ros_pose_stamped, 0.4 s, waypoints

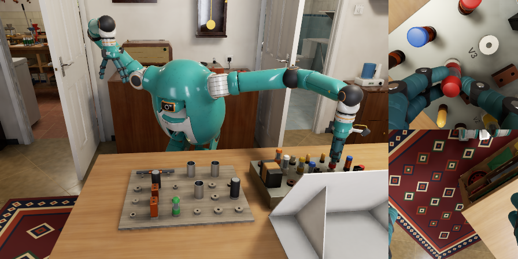R 301 -218 314, 0 0 -100, 0 100 0, 126, tips 0 -75 146, 12 74 147, -12 74 147. L 235 756 114, -2 0 -100, 100 -7 -2, 12, tips 0 15 145, 12 -13 146, -12 -15 146. Base. Camera 1225 681 610, -81 -41 -41, -46 89 0
right_pose: {position: {x: 0.3012, y: -0.2184, z: 0.3143}, orientation: {x: 0.000, y: 1.000, z: 0.000, w: 0.000}}
right_gripper: {position: 0.1261}
right_thumb: {thumb_x: 0.0000, thumb_y: -0.0749, thumb_z: 0.1456}
right_index: {index_x: 0.0115, index_y: 0.0736, index_z: 0.1467}
right_middle: {middle_x: -0.0115, middle_y: 0.0736, middle_z: 0.1467}
left_pose: {position: {x: 0.2355, y: 0.7563, z: 0.1139}, orientation: {x: -0.731, y: -0.683, z: 0.006, w: 0.006}}
left_gripper: {position: 0.0123}
left_thumb: {thumb_x: 0.0000, thumb_y: 0.0155, thumb_z: 0.1448}
left_index: {index_x: 0.0115, index_y: -0.0127, index_z: 0.1462}
left_middle: {middle_x: -0.0115, middle_y: -0.0151, middle_z: 0.1461}
base: {forward: 0.0000, left: 0.0000, turn_left: 0.000}

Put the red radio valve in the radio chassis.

right_pose: {position: {x: 0.3010, y: -0.2185, z: 0.3144}, orientation: {x: 0.000, y: 1.000, z: 0.000, w: 0.000}}
left_pose: {position: {x: 0.2355, y: 0.7563, z: 0.1099}, orientation: {x: -0.730, y: -0.683, z: 0.006, w: 0.008}}
left_gripper: {position: 0.0006}
left_thumb: {thumb_x: 0.0000, thumb_y: -0.0008, thumb_z: 0.1377}
left_index: {index_x: 0.0115, index_y: 0.0005, index_z: 0.1402}
left_middle: {middle_x: -0.0115, middle_y: -0.0010, middle_z: 0.1402}
